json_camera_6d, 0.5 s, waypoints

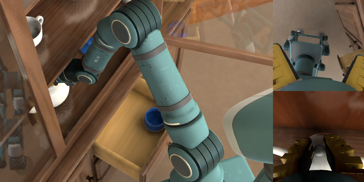R -299 -57 1456, -81 3 58, 31 -82 48, 16. L -189 409 1103, -1 50 87, -33 -82 47, 87. Camera 2094, 1 -50 -87
{"right": {"position": [-0.299, -0.057, 1.456], "rotation": [-0.490, -0.568, -0.661, 0.310, -0.822, 0.477], "gripper": 0.016}, "left": {"position": [-0.189, 0.409, 1.103], "rotation": [-0.942, 0.283, -0.179, -0.335, -0.819, 0.466], "gripper": 0.087}}

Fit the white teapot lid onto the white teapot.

{"right": {"position": [-0.298, -0.057, 1.459], "rotation": [-0.491, -0.568, -0.661, 0.310, -0.822, 0.477], "gripper": 0.037}, "left": {"position": [-0.189, 0.408, 1.103], "rotation": [-0.942, 0.283, -0.179, -0.335, -0.819, 0.467], "gripper": 0.087}}
